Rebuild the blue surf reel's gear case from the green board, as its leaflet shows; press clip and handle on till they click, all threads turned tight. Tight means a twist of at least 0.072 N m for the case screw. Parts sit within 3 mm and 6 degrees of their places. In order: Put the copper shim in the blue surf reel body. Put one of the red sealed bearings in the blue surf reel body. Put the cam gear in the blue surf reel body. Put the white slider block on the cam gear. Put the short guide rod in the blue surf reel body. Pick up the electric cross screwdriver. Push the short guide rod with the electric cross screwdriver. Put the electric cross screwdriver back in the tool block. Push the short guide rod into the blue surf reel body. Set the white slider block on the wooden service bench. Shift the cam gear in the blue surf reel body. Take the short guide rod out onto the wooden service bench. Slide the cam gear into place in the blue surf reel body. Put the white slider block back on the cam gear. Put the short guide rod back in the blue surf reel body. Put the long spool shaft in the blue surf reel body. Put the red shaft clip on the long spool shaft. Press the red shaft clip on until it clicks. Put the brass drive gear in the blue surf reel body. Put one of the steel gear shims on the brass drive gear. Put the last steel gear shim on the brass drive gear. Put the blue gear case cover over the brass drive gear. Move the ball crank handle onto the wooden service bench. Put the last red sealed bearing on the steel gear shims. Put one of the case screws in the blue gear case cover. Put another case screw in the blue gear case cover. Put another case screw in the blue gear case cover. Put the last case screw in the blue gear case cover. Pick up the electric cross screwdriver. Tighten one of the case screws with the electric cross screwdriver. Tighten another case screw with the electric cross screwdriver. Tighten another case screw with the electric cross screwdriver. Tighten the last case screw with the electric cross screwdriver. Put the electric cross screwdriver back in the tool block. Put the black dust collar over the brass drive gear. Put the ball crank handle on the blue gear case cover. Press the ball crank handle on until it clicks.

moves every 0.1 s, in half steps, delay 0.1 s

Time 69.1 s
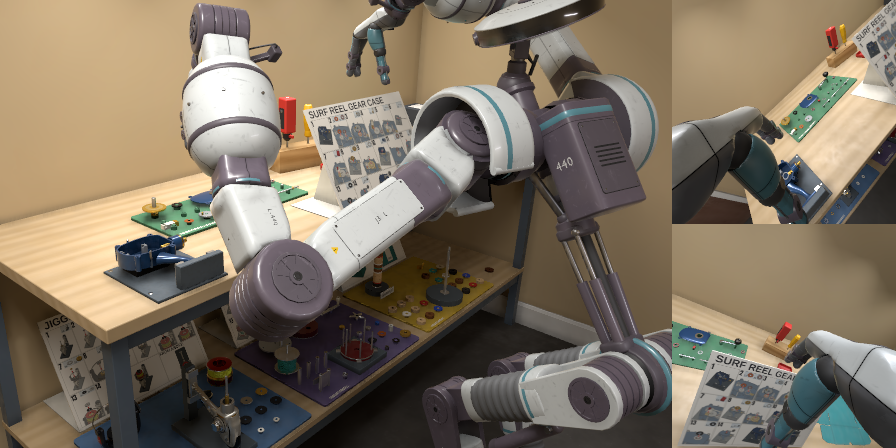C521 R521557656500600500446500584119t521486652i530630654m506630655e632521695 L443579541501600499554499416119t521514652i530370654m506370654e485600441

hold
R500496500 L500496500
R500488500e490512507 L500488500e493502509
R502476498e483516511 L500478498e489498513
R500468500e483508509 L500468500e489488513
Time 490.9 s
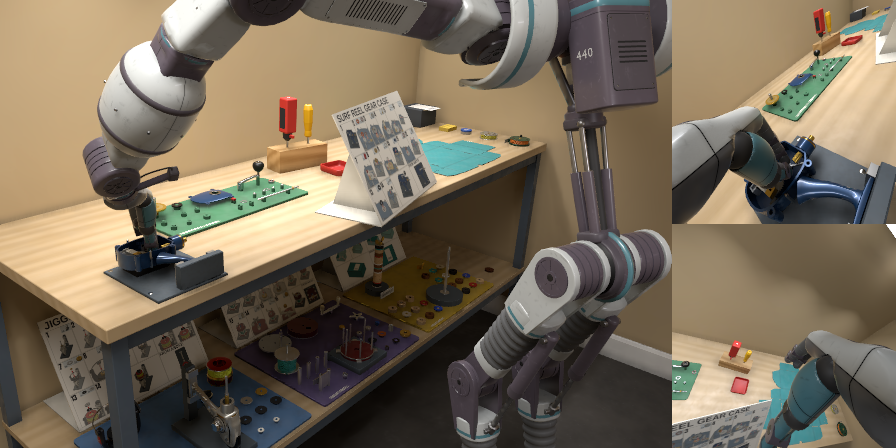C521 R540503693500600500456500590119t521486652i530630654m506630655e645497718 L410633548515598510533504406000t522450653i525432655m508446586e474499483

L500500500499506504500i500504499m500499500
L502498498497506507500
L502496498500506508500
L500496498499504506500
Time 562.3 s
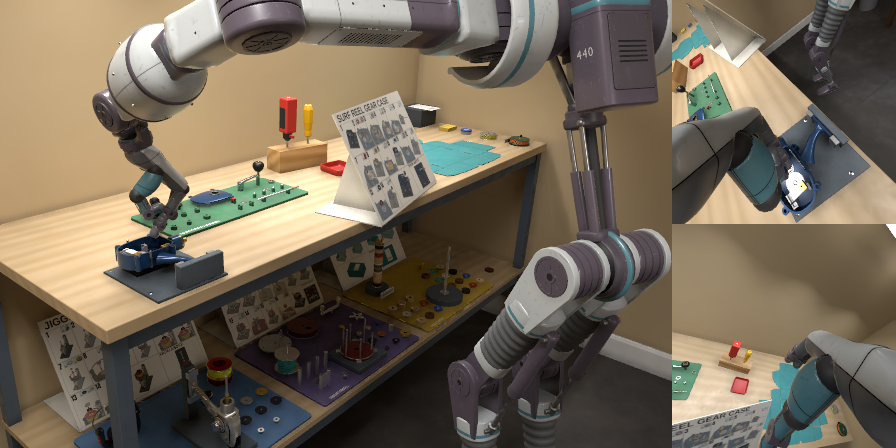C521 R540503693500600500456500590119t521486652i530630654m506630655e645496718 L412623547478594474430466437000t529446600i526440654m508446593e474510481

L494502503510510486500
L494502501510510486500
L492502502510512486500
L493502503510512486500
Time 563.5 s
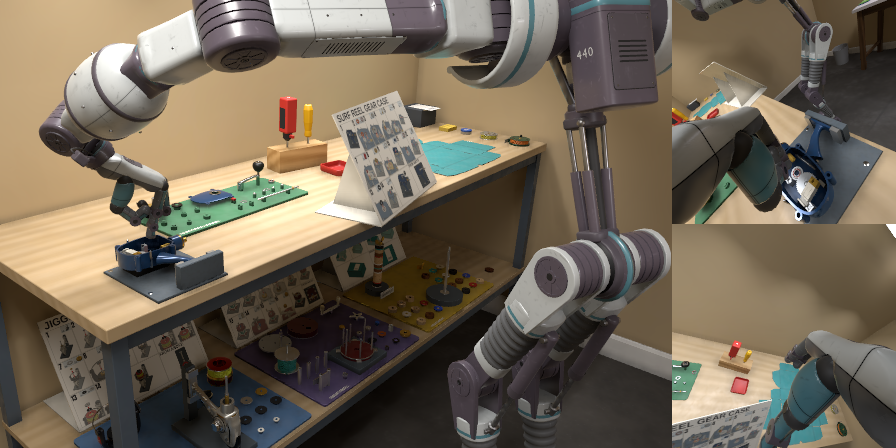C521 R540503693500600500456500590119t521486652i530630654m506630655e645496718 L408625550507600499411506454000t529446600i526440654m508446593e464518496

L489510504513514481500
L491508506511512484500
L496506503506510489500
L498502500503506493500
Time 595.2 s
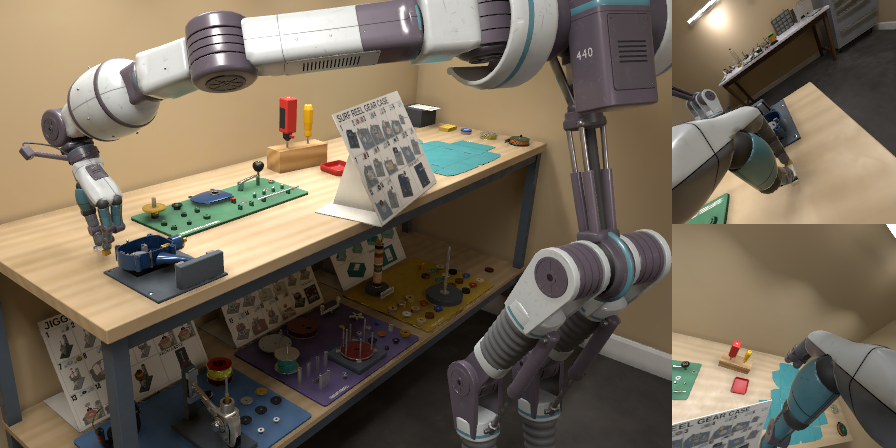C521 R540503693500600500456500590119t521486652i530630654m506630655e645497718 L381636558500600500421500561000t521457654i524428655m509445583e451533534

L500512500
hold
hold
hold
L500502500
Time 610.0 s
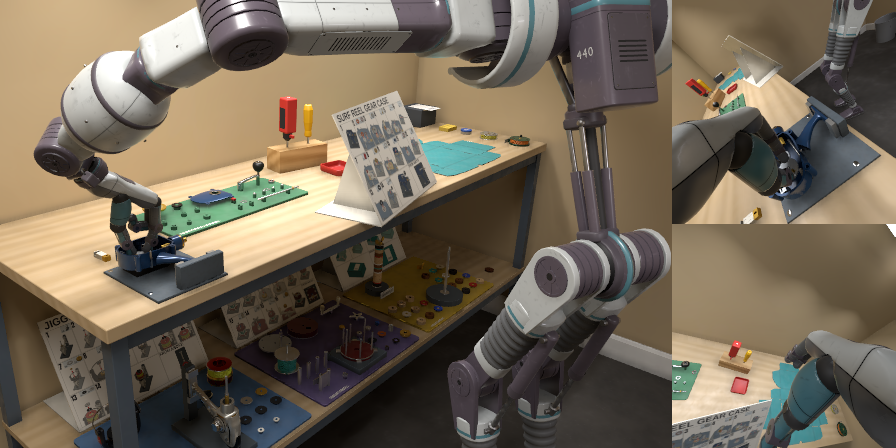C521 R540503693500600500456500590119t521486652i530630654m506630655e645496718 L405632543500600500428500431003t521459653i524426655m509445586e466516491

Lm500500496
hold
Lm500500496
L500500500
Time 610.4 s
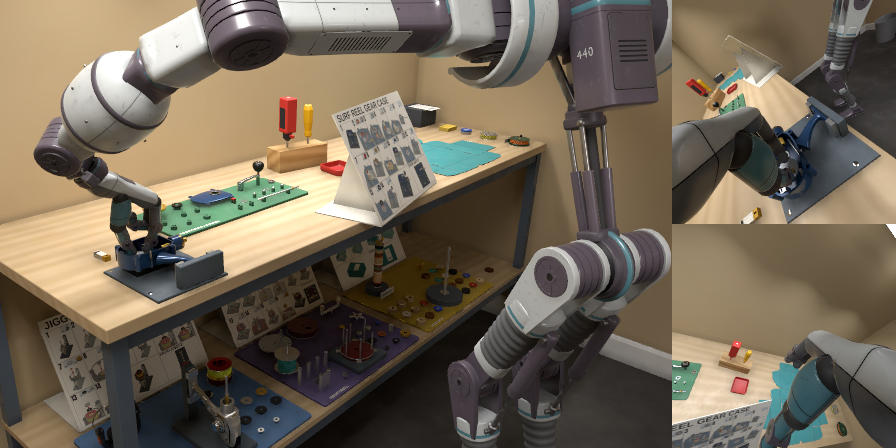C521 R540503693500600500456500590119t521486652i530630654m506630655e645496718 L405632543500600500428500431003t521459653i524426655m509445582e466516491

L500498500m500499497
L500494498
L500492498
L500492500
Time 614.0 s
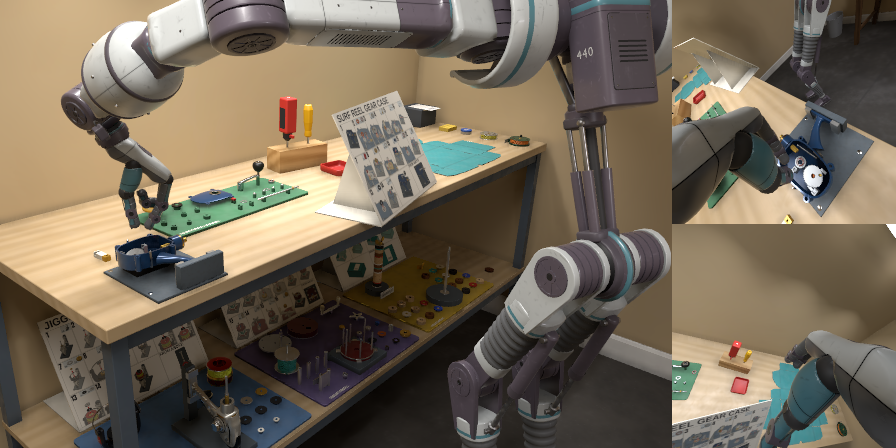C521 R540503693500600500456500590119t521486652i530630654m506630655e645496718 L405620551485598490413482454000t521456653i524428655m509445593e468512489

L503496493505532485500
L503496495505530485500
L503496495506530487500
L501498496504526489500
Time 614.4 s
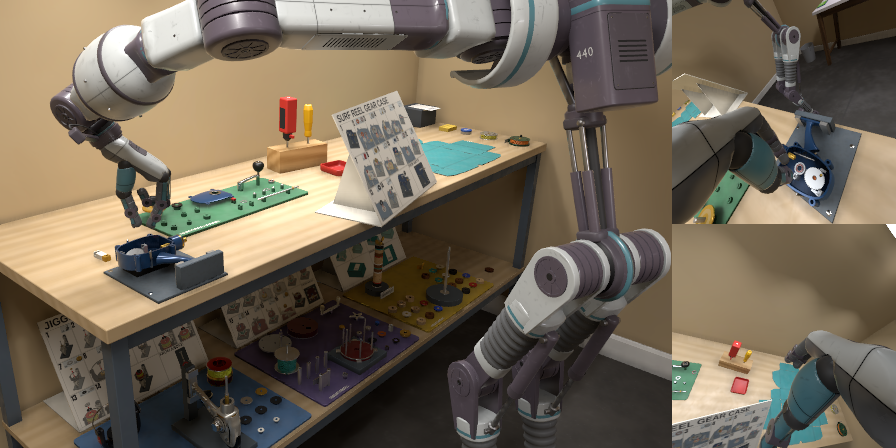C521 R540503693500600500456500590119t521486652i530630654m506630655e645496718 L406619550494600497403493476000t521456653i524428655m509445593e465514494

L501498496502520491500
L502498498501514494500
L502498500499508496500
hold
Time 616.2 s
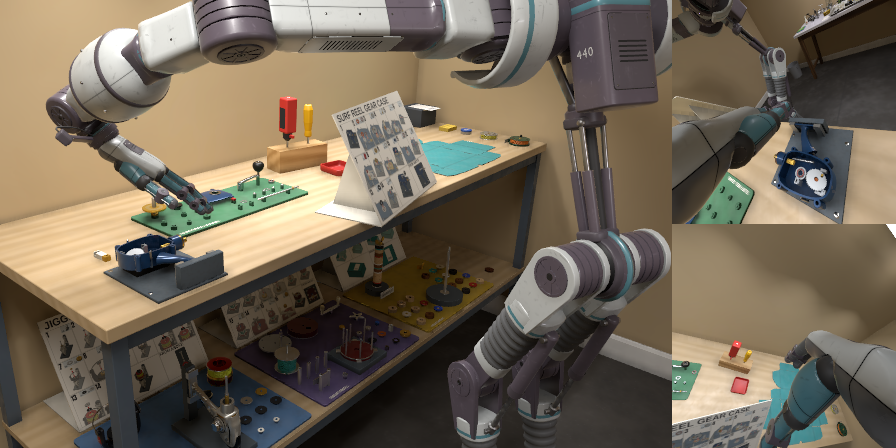C521 R540503693500600500456500590119t521486652i530630654m506630655e645496718 L407618549500600500400500491031t577377596i535330628m506320635e463516498

Lt471549510i493600519m502617460
Lt461552496i499568504m503576444
Lt468539491
Li500507498m501504488
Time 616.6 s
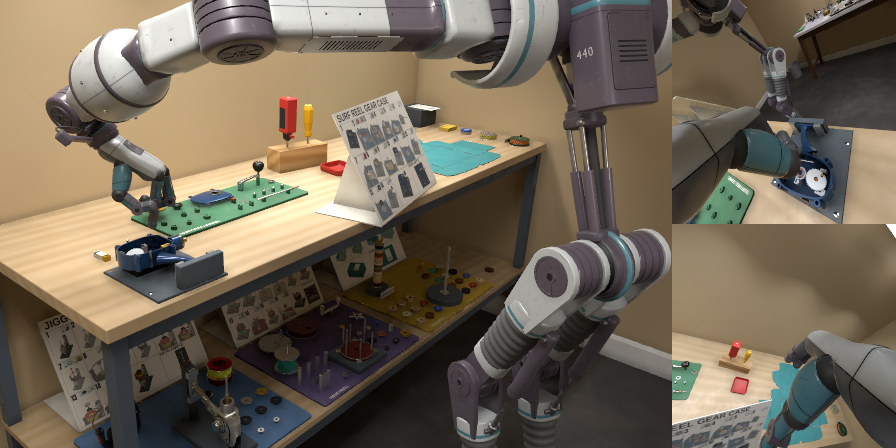C521 R540503693500600500456500590119t521486652i530630654m506630655e645496718 L407618549500600500400500491000t545430606i525433656m508444604e463516498

Lt491504495i501504499m500501493
Lt498501498i500505499m500500494
L500502498500504500500t498501498i501504499
L502504498500508498500t498501498
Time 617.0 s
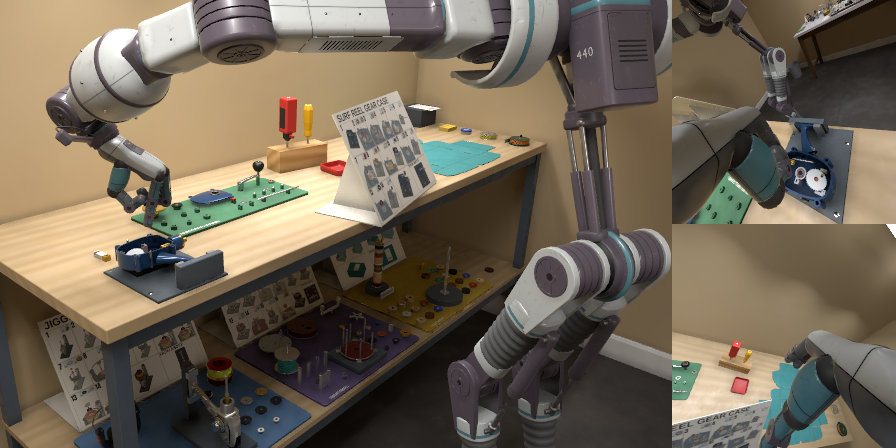C521 R540503693500600500456500590119t521486652i530630654m506630655e645496718 L407618549500600500400500491000t532445602i525437655m508446594e463516498

L504506497499514496500
L504506497497518494500t499499498
L504508497497524493500t499499499
L506512497496530491500
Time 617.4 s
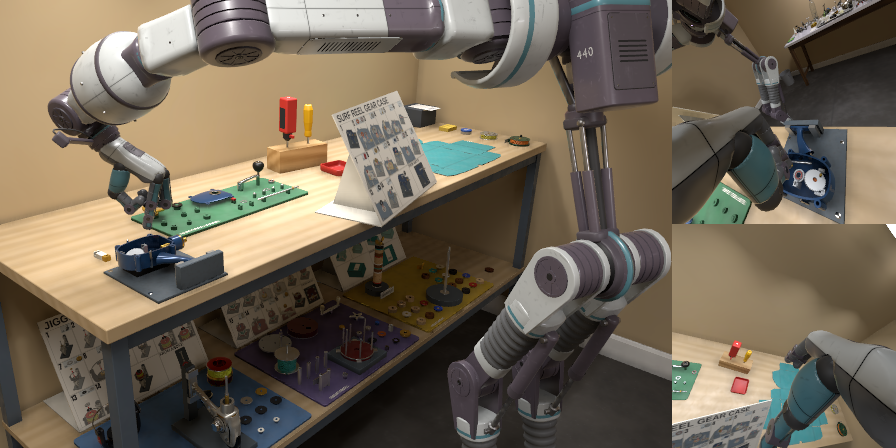C521 R540503693500600500456500590119t521486652i530630654m506630655e645496718 L408620548504600499400504505000t530446600i526439654m508446593e461518501

L506512497496528491500
L504508497497522493500
L504506499497518494500
L504506497497518494500
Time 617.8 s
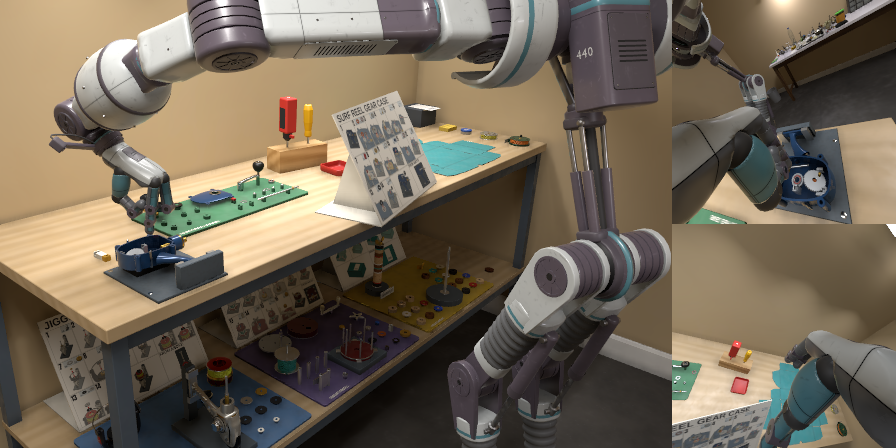C521 R540503693500600500456500590119t521486652i530630654m506630655e645496718 L409622548509600496403510521000t529446600i526439654m508446593e459520504

L506506497497518494500
L504508499497520494500
L504508499498520492500
L504508497498520492500
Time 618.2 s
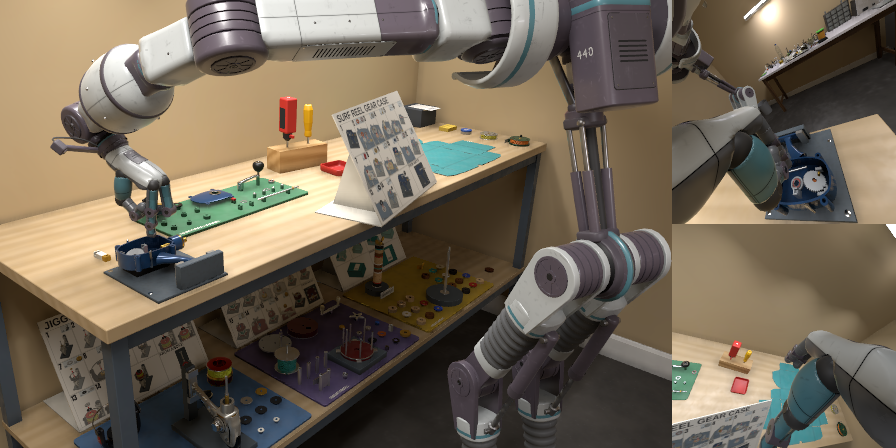C521 R540503693500600500456500590119t521486652i530630654m506630655e645496718 L410623547513599493407514535000t529445600i526439654m508446593e458522507

L505508495497524493500
L507510497497528493500
L508510498497526493500
L506508499497522493500
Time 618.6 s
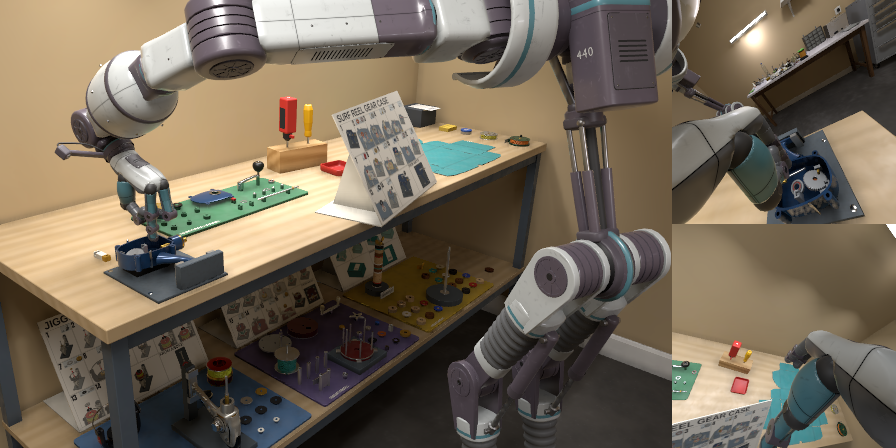C521 R540503693500600500456500590119t521486652i530630654m506630655e645496718 L412625546517598489416520551000t529445600i526439654m508446593e457524510

L504506497497516494500
L502504498497510496500
hold
L500502502500502500500
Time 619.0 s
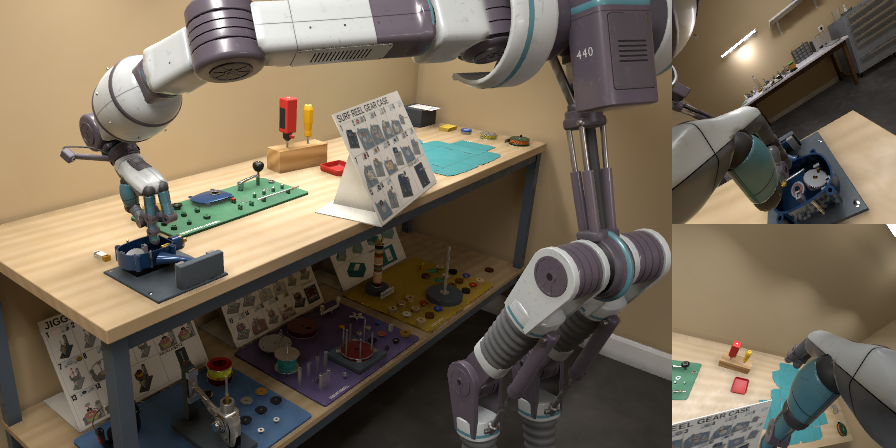C521 R540503693500600500456500590119t521486652i530630654m506630655e645496718 L412626545519597485423524559000t529445600i526439654m508446593e456525512

hold
L500500500
hold
hold
L499510494500496498500
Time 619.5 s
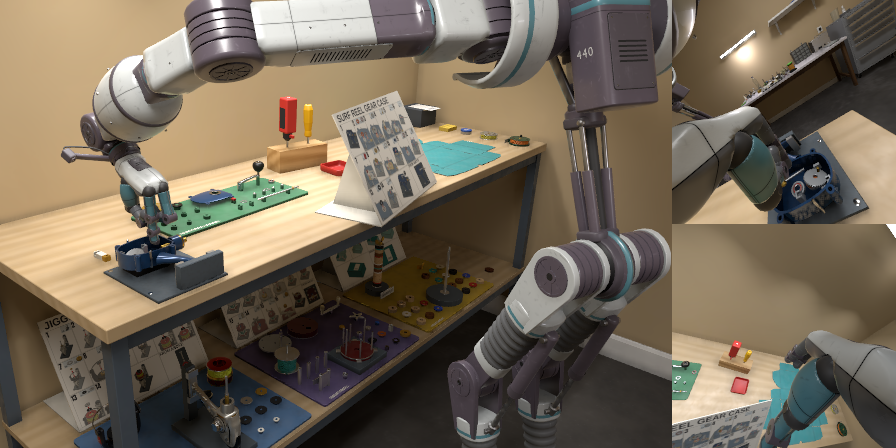C521 R540503693500600500456500590119t521486652i530630654m506630655e645496718 L412626546519597485423524559000t529445600i526439654m508446593e456525512

L498520488498494498500
L498524490498496498500
L499522494
L500520498
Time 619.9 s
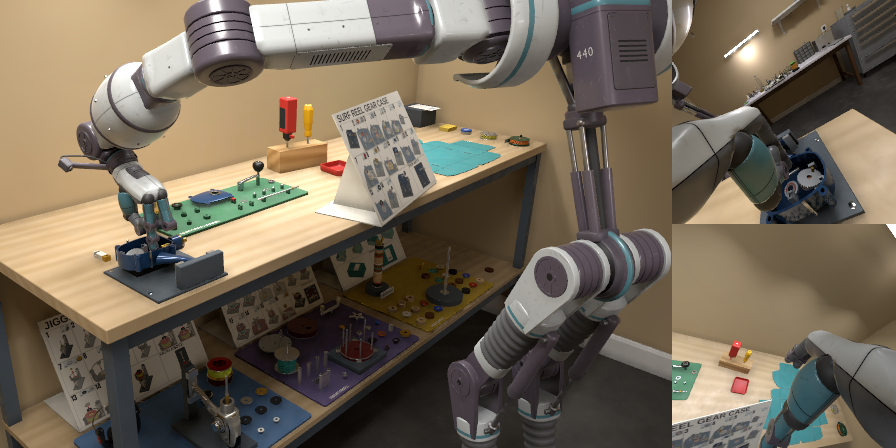C521 R540503693500600500456500590119t521486652i530630654m506630655e645496718 L412630544521597485422526557000t529445600i526440654m508446593e456527513

L502516498i499500500
L502512500
L502508500
hold
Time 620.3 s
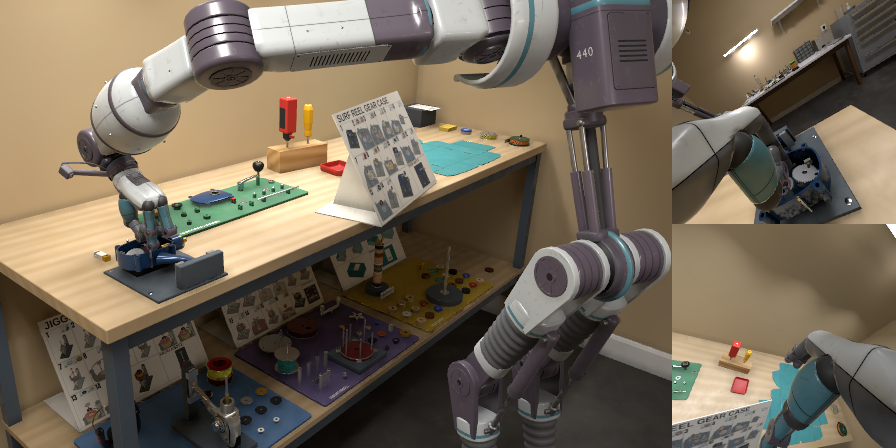C521 R540503693500600500456500590119t521486652i530630654m506630655e645496718 L412633544521597485422526557000t529445600i526441653m508446593e455528515

hold
L500500498
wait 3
L500502500
Li499499500
hold
L502502498i499499500
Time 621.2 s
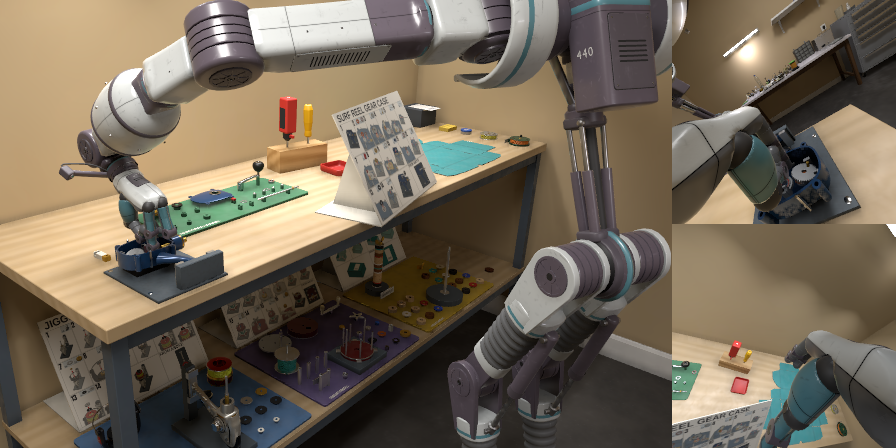C521 R540503693500600500456500590119t521486652i530630654m506630655e645496718 L412634544521597485422526557000t529446600i526441653m508446593e455528515

hold
Li499498501
L500500500
hold
hold
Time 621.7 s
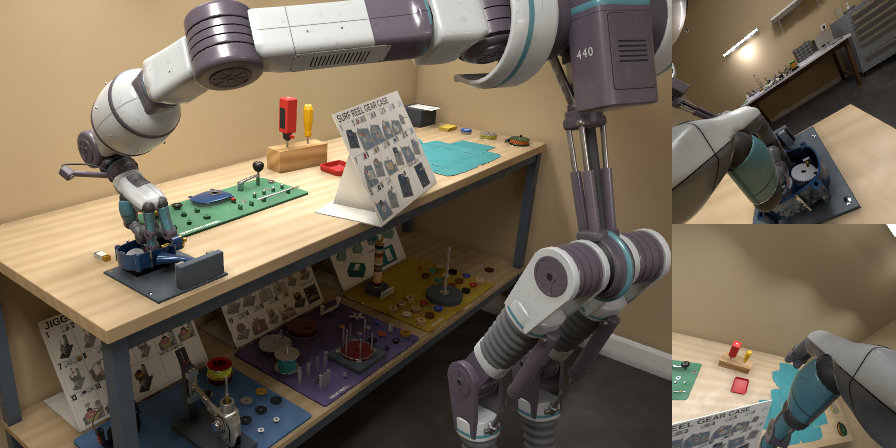C521 R540503693500600500456500590119t521486652i530630654m506630655e645496718 L412634544521597485422526557000t529446600i526442653m508446593e455528515

Li499498501
hold
L502502500i499497501
L502504498i499497501
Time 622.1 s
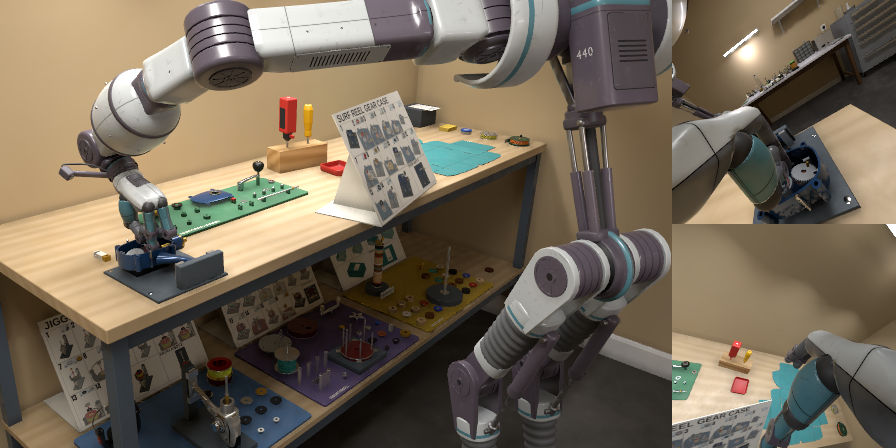C521 R540503693500600500456500590119t521486652i530630654m506630655e645496718 L412634544521597484422526557000t529446600i526441654m508446593e455528515

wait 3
Li499496501
hold
hold
L498500500497500496500
L496498503494500491500i499496501e493508526
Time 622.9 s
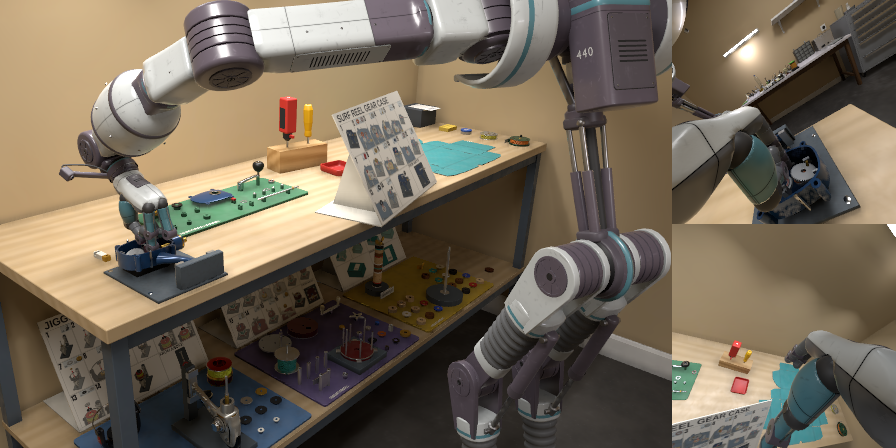C521 R540503693500600500456500590119t521486652i530630654m506630655e645496718 L412634544521596484422526557000t529446600i526441653m508446593e455529516

hold
hold
Li500499500
Li500499500
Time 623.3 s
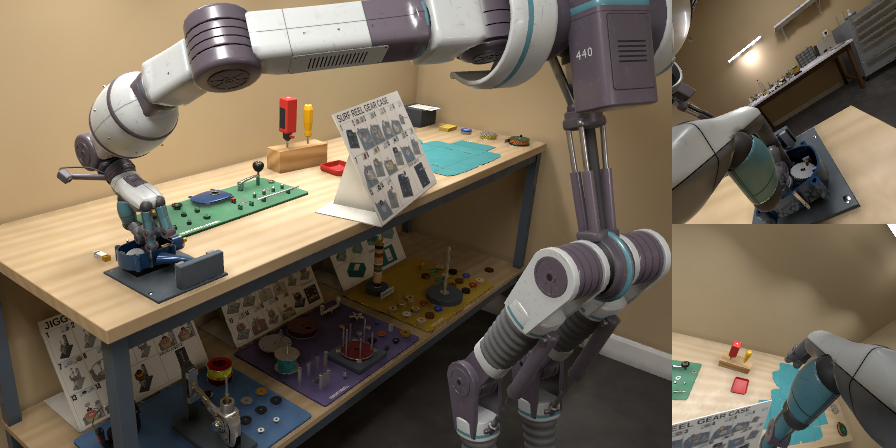C521 R540503693500600500456500590119t521486652i530630654m506630655e645497718 L412634544525595482423530556000t529446600i526440654m508446593e454530518

L500502500i500499500
L500502500
hold
hold
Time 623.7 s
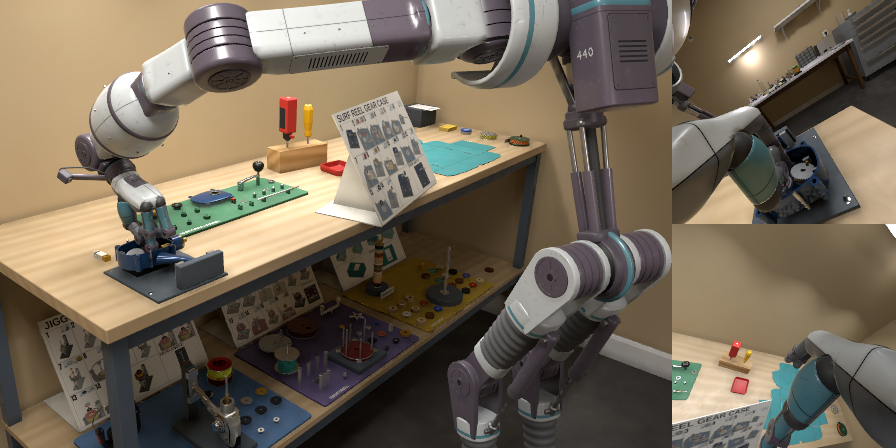C521 R540503693500600500456500590119t521486652i530630654m506630655e645497718 L412634544524595482423530556000t529446600i526440654m508446593e454530519

hold
L500502500
hold
hold
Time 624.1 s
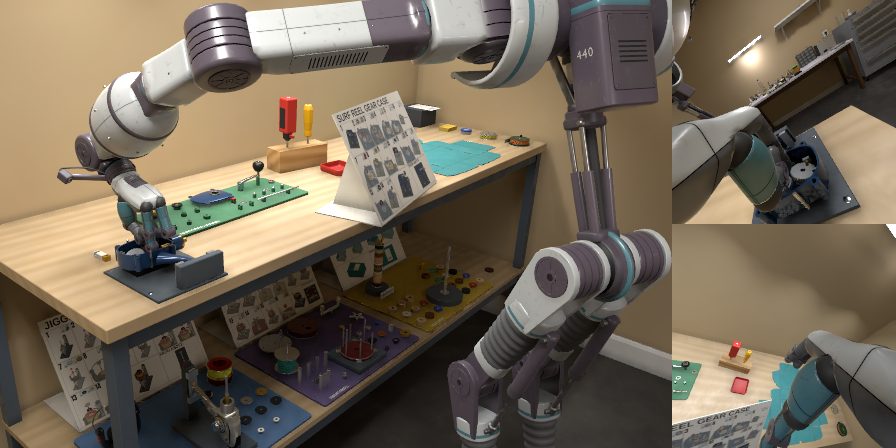C521 R540503693500600500456500590119t521486652i530630654m506630655e645497718 L412634544524595482423530556000t529446600i526440654m508446593e454530519

hold
hold
hold
hold
L500502500
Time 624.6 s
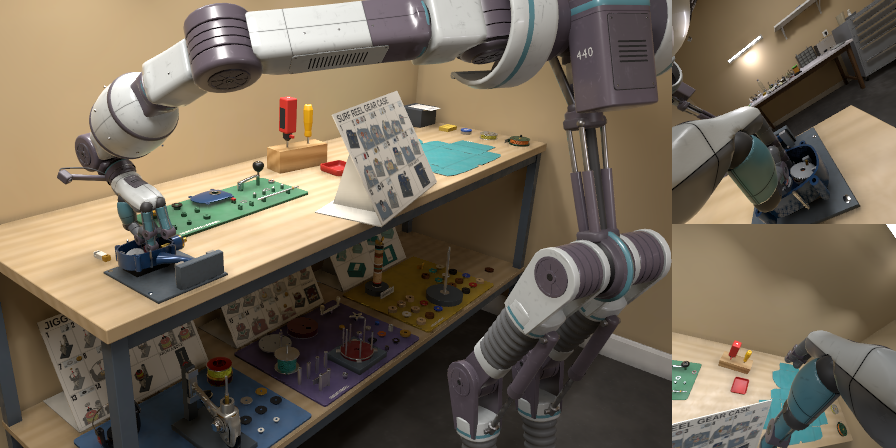C521 R540503693500600500456500590119t521486652i530630654m506630655e645497718 L412634544524595482423530556000t529446600i526440654m508446593e454530519

hold
L500502500
Li499498501
hold
hold
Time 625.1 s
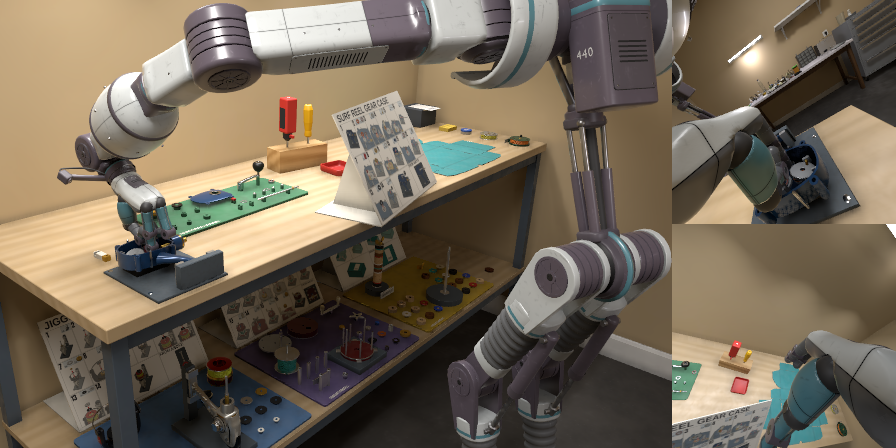C521 R540503693500600500456500590119t521486652i530630654m506630655e645497718 L412634544524595482423530556000t529446600i526440654m508446593e454530519

Li500499500
hold
hold
Li499497501
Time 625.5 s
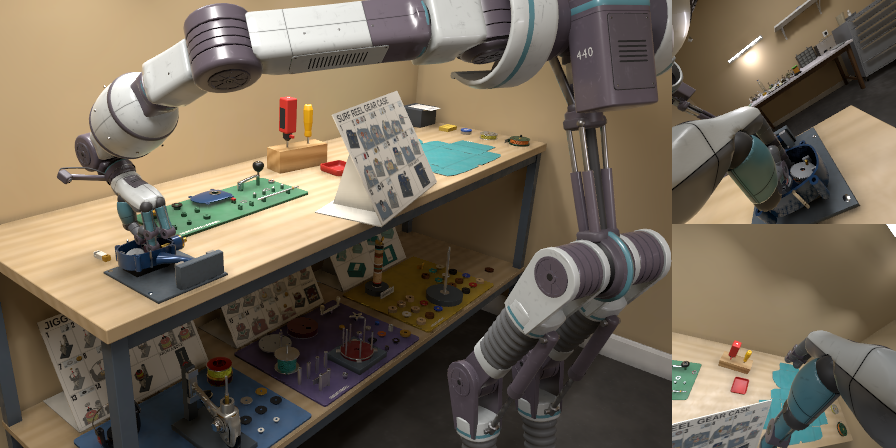C521 R540503693500600500456500590119t521486652i530630654m506630655e645497718 L412634544525595482423531556000t529445600i526441653m508446593e454530519

Li499496502
L500502502
L498502502i499498501
L498502502i500501500
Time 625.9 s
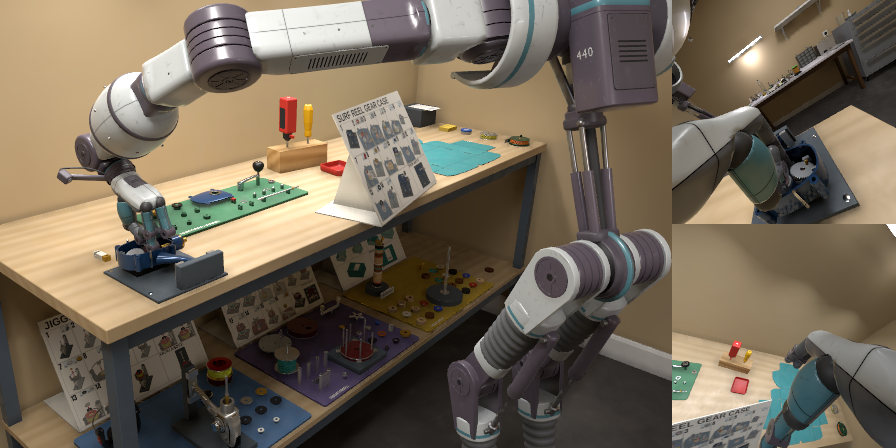C521 R540503693500600500456500590119t521486652i530630654m506630655e645497718 L412634544525595482423531556000t529445600i526439654m508446593e454530519

L498502502
L499502504i500502499
L497502505i500502499
L497502505
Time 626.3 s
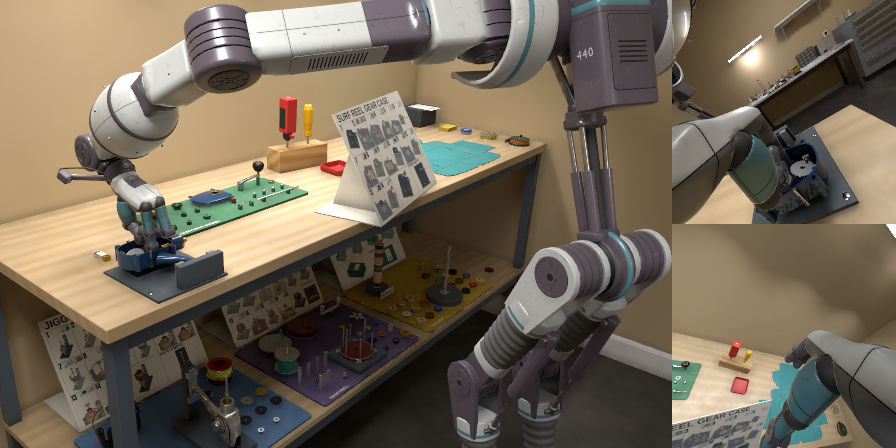C521 R540503693500600500456500590119t521486652i530630654m506630655e645497718 L412634545525595482423531556000t529445600i526439654m508446593e454530520

hold
hold
hold
Li500499500
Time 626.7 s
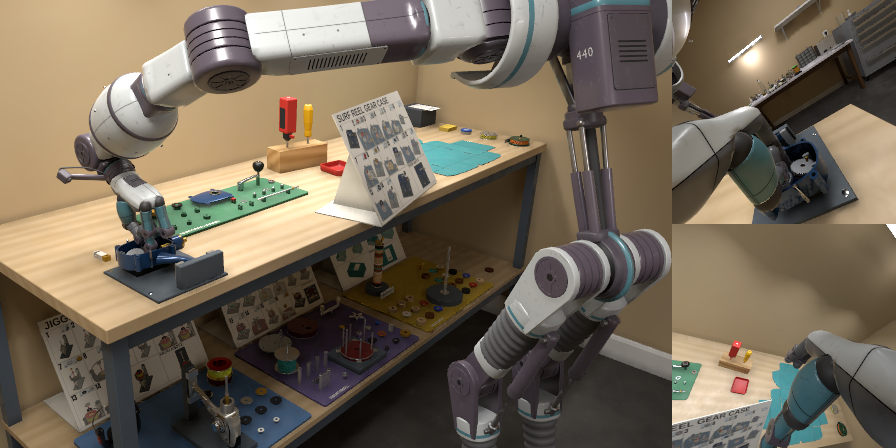C521 R540503693500600500456500590119t521486652i530630654m506630655e645497718 L411634545525595482423531556000t529446600i526440654m508446593e454531520

hold
hold
L500500502
L500498500
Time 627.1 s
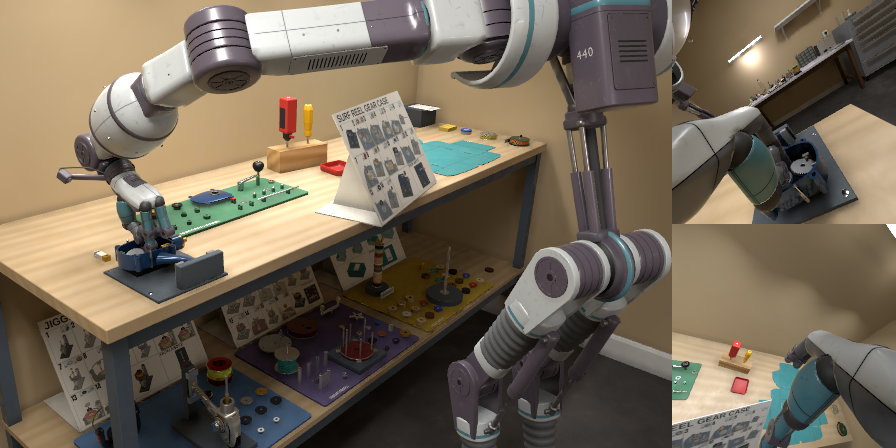C521 R540503693500600500456500590119t521486652i530630654m506630655e645497718 L411634545524595482423530556000t529446600i526440654m508446593e454531520

L500496500
L500494500
L498490500
L496484501500496500500
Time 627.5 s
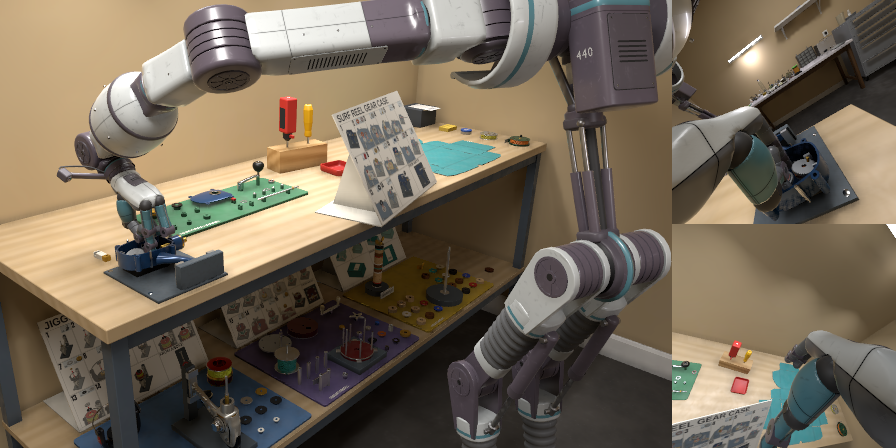C521 R540503693500600500456500590119t521486652i530630654m506630655e645497718 L411633545524595482423530556000t529446600i526440654m508446593e454530520

L493480503500486498500
L487478505500476498500
L481482508500472498500
L479486508500470498500
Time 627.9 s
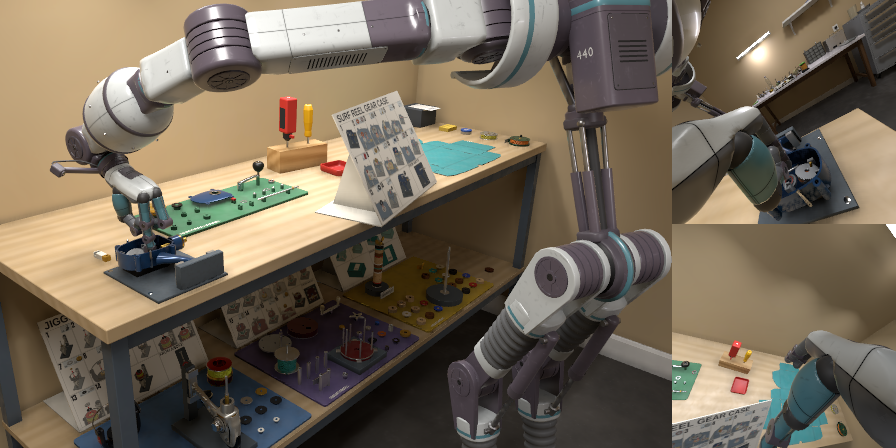C521 R540503693500600500456500590119t521486652i530630654m506630655e645497718 L410629546527595484418531548000t529446600i526440654m508446593e454530520

L479494508499470496500e492508534
L481496506499470496500e491502538
L483496507500470498500e493504530
L490498502500472500500e496504513
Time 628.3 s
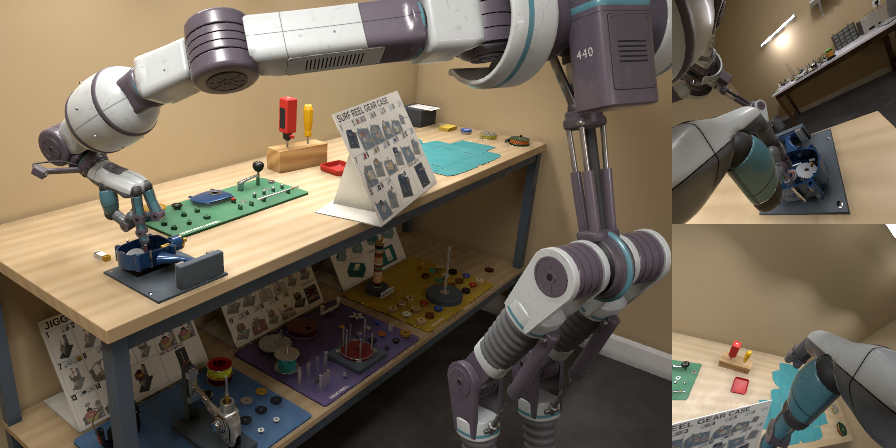C521 R540503693500600500456500590119t521486652i530630654m506630655e645496718 L405627548532594490410533529000t529446600i526440654m508446593e452532527

L496500499500484500500
L498500498500494500500
hold
hold
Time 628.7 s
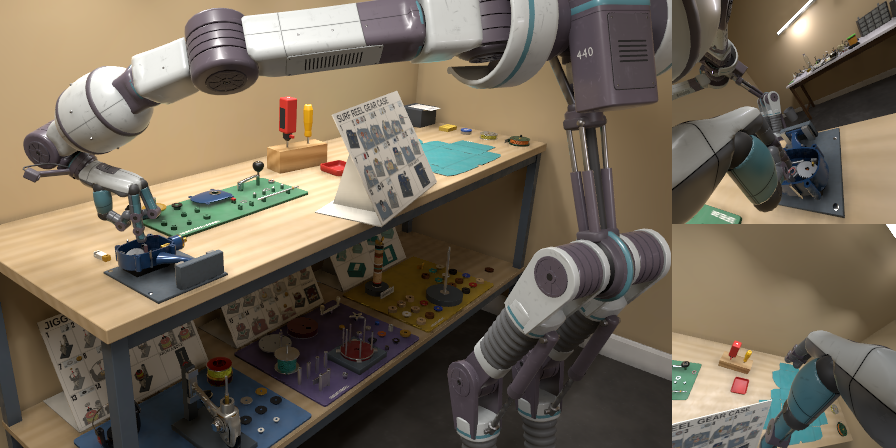C521 R540503693500600500456500590119t521486652i530630654m506630655e645496718 L404627549533594494407534516000t529446600i526440654m508446593e452533529

hold
L500500498500498500500
L497500494500494500500
L496500489500488500500
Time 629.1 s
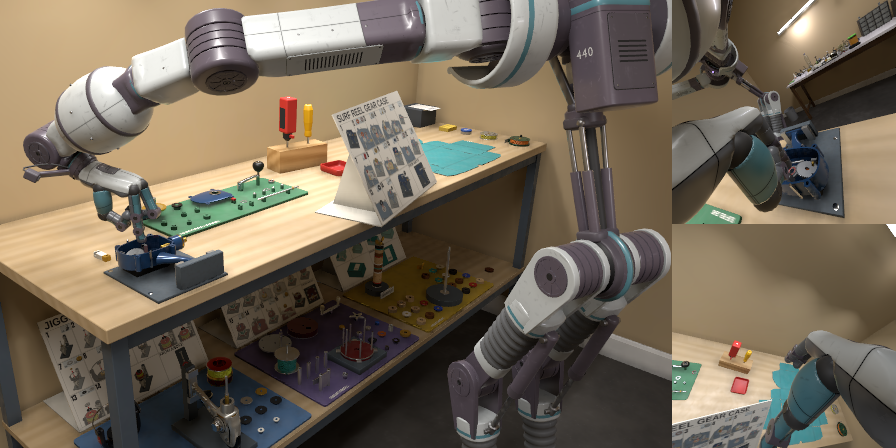C521 R540503693500600500456500590119t521486652i530630654m506630655e645496718 L404627549533594494407534516000t529446600i526440654m508446593e452533529

L495500487500482500500
L495500485500476500500
L495500483500470500500
L495502483500468500500
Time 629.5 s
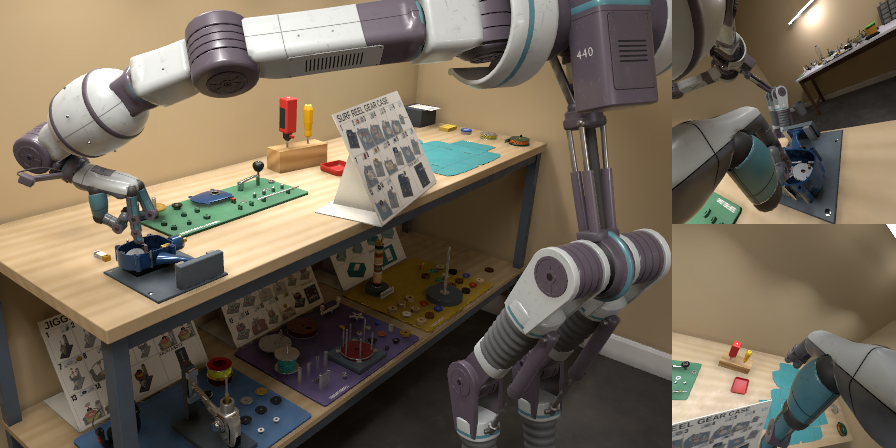C521 R540503693500600500456500590119t521486652i530630654m506630655e645496718 L403627546534594499406534501000t529446600i526440654m508446593e452534527

L495502485502466500500
L496504489502464500500
L498506488500464500500
L498506492500466500500
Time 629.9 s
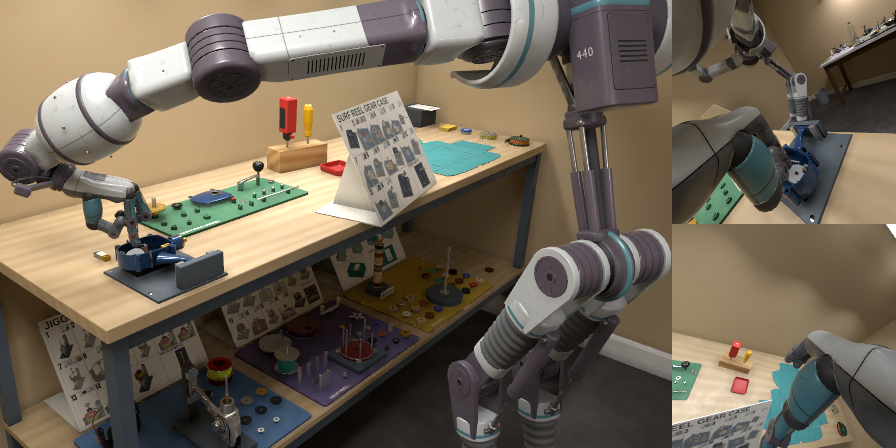C521 R540503693500600500456500590119t521486652i530630654m506630655e645496718 L402628543534594507408534479000t529446600i526440654m508446593e453535525

L499506494502470502500
L499506496502474502500
L501506496500478500500
L500504498500486500500
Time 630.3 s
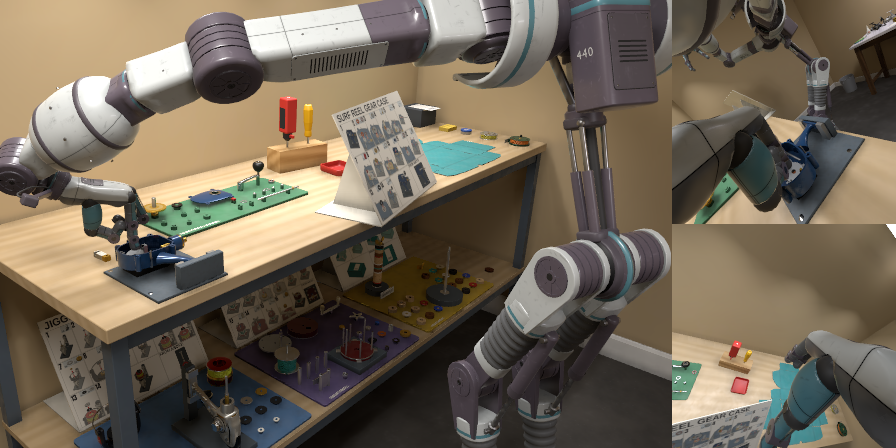C521 R540503693500600500456500590119t521486652i530630654m506630655e645496718 L401629542531594514415534459000t529446600i526440654m508446593e455534519

L500502498502492500500
L500502500
L500502500500498502500
L500502500
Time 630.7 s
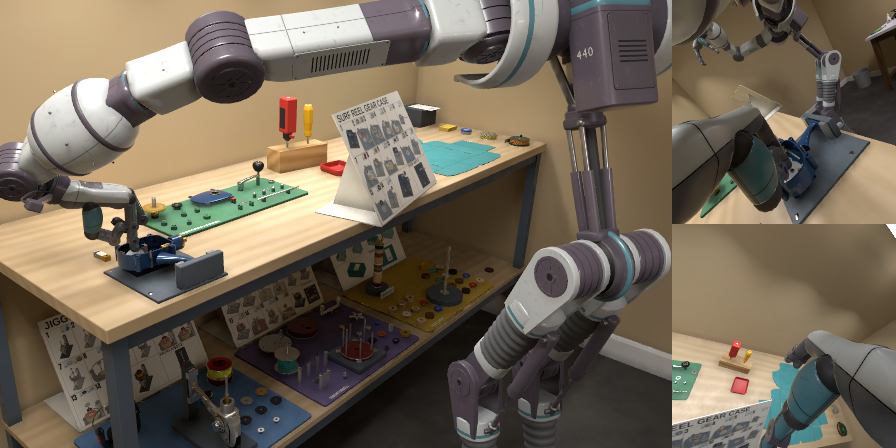C521 R540503693500600500456500590119t521486652i530630654m506630655e645496718 L401630542530594517419535453000t529446600i526440654m508446593e455533518

L500500498500500500500
hold
hold
L500502500
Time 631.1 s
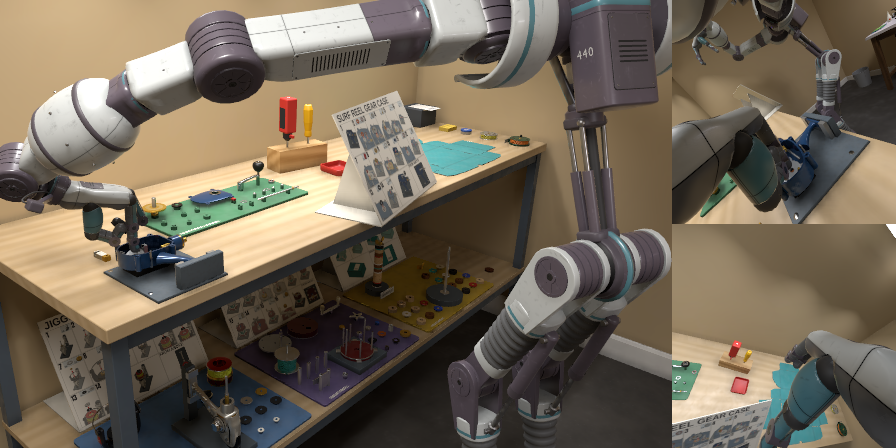C521 R540503693500600500456500590119t521486652i530630654m506630655e645496718 L401630542530594517419534453000t529446600i526440654m508446593e455533517

hold
L500502500
hold
hold
hold
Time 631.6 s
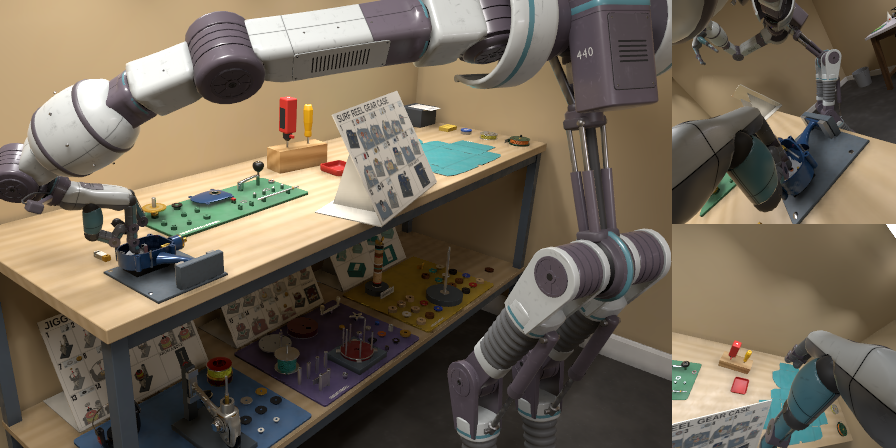C521 R540503693500600500456500590119t521486652i530630654m506630655e645496718 L401631542530594517419534453000t529446600i526440654m508446593e455533518

hold
hold
L500502500
hold
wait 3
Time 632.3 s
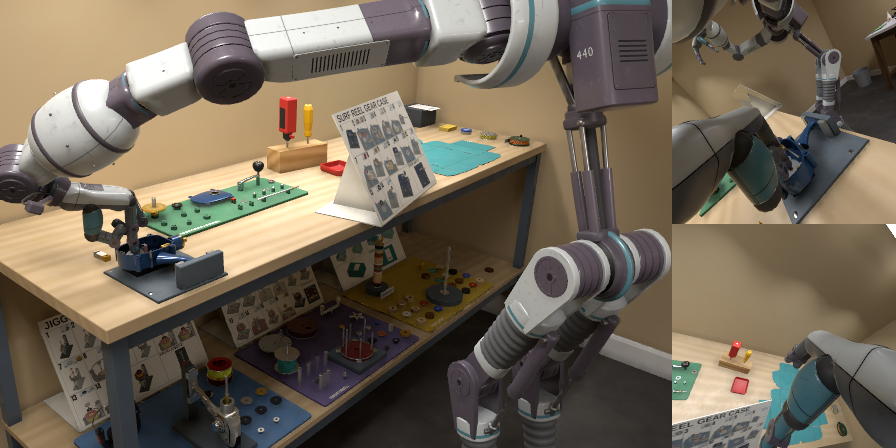C521 R540503693500600500456500590119t521486652i530630654m506630655e645496718 L401631542530594517419534453000t529446600i526440654m508446593e455534518

hold
hold
L500502500
hold
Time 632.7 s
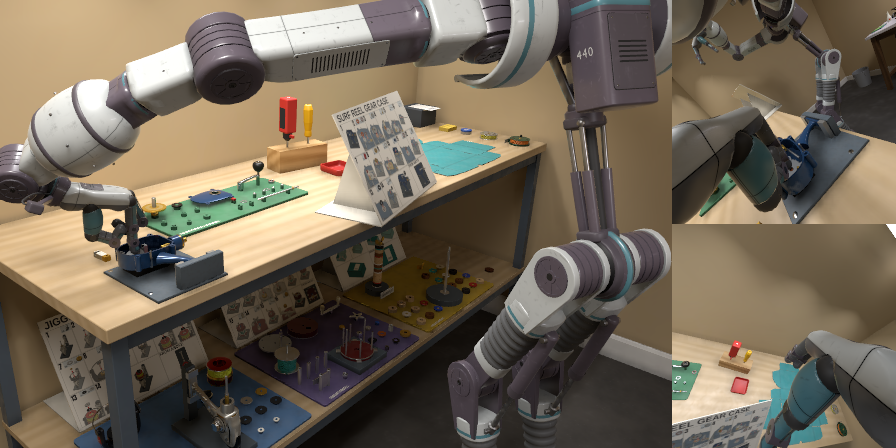C521 R540503693500600500456500590119t521486652i530630654m506630655e645496718 L401631542530594517419534453000t529446600i526440654m508446593e455534518

hold
L500502502
hold
hold
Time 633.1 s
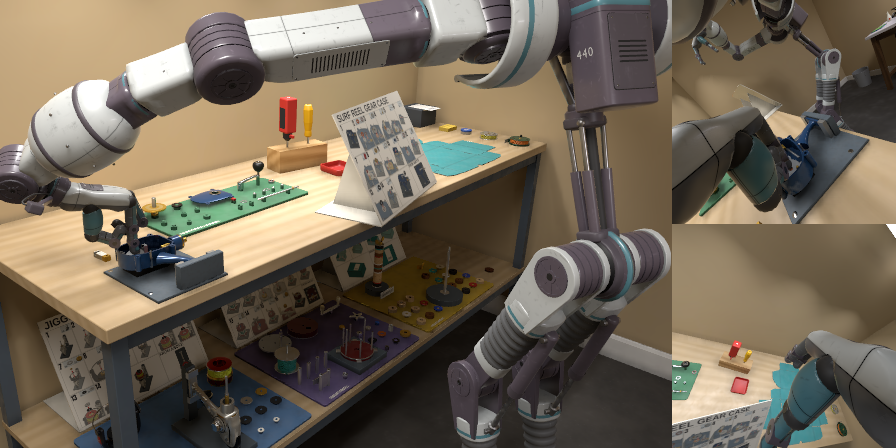C521 R540503693500600500456500590119t521486652i530630654m506630655e645496718 L401631542530594517419534453000t529446600i526440654m508446593e455534518

Li499498501
hold
hold
L500498500500498500500i500501500
